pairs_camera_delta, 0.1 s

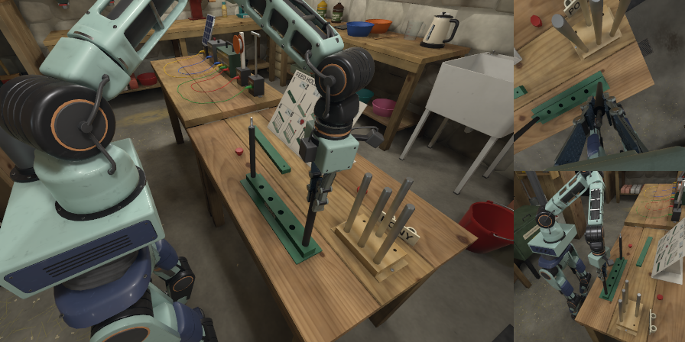R 136 64 542, 1 75 66, 22 64 -74, 19. Base. Camera 621, -1 -76 -65

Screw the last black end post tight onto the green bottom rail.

position x=-1 y=-2 z=-2 rotation rx=-0.2 ry=+20.2 rz=+17.6 grip=-19 | base forward=+0 left=+0 turn_left=+0.0
